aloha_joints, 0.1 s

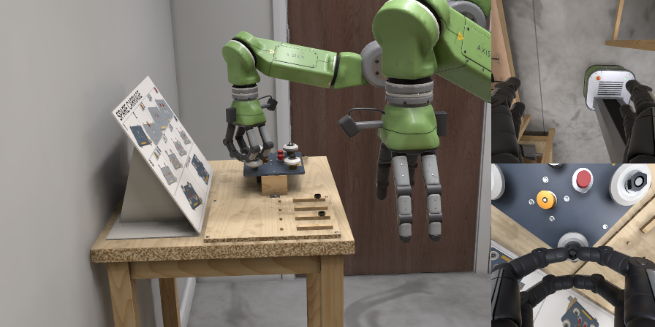R joints 4 24 27 52 134 129 -1, 607 -236 903, 0 0 -100, -65 76 0, 8, tips 18 -12 130, 18 12 130, -18 6 128, -18 -6 128. L joints 29 -37 92 62 72 -162 134, 385 364 1009, 0 0 -100, 0 -100 0, 126, tips 18 74 147, 18 -74 147, -18 -74 147, -18 74 147. Torso joints 767. Base. Camera 584 1164 1336, 2 -95 -30, -100 -1 -5
[0.501, -0.640, 1.603, 1.090, 1.261, -2.824, 2.331, 1.00, 0.018, 0.074, 0.147, 0.018, -0.074, 0.147, -0.018, -0.074, 0.147, -0.018, 0.074, 0.147, 0.075, 0.413, 0.475, 0.913, 2.330, 2.256, -0.020, 0.06, 0.018, -0.012, 0.130, 0.018, 0.012, 0.130, -0.018, 0.006, 0.128, -0.018, -0.006, 0.128, 0.767, 0.000, 0.000, 0.000]

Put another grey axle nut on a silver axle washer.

[0.500, -0.639, 1.603, 1.089, 1.261, -2.825, 2.331, 1.00, 0.018, 0.074, 0.147, 0.018, -0.074, 0.147, -0.018, -0.074, 0.147, -0.018, 0.074, 0.147, 0.091, 0.459, 0.396, 0.949, 2.325, 2.264, 0.491, 0.00, 0.018, -0.007, 0.127, 0.019, 0.003, 0.126, -0.018, 0.002, 0.126, -0.018, -0.002, 0.126, 0.767, 0.000, 0.000, 0.000]
